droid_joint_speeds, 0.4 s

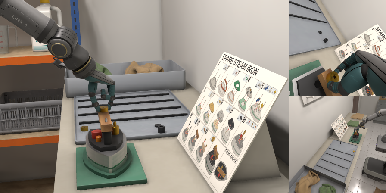R joints 25 14 26 116 26 18 -46, 508 43 149, 0 0 -100, 93 37 0, 10, tips 12 23 104, 13 54 105, 6 38 53. Torso joints 538. Base. Camera 453 -1154 467, 14 96 -24, 99 -15 -4

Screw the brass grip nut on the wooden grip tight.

[-1.14, -0.08, -1.02, 0.06, -1.08, -0.11, 1.83, 1.00, 0.000, 0.000, 0.000, 0.000, 0.000, 0.000, 0.000, 0.000, 0.000, 0.000, 0.000, 0.000, 0.000]
